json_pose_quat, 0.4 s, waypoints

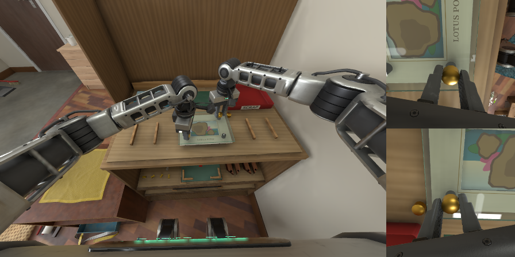R 545 -135 852, 0 0 -100, -30 95 0, 25. L 431 17 853, 0 0 -100, -98 21 0, 25. Base. Camera 116 -2 1273, 63 -1 -78, -2 -100 0
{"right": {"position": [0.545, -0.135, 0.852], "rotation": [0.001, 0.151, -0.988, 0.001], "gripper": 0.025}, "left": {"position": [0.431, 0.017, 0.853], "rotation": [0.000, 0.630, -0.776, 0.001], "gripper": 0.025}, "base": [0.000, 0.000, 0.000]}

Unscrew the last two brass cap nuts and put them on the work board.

{"right": {"position": [0.545, -0.135, 0.853], "rotation": [0.001, 0.211, -0.977, 0.001], "gripper": 0.019}, "left": {"rotation": [0.001, 0.675, -0.737, 0.001], "gripper": 0.019}}
